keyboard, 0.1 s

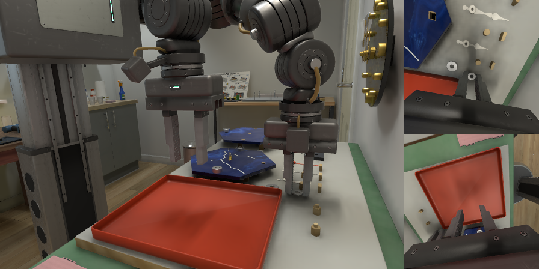R -28 119 382, 1 100 0, -91 0 42, 37. L 159 198 413, 0 100 0, 90 0 -43, 17. Base. Camera 234, -1 22 97, 100 5 0

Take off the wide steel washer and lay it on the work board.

L> s1 x17
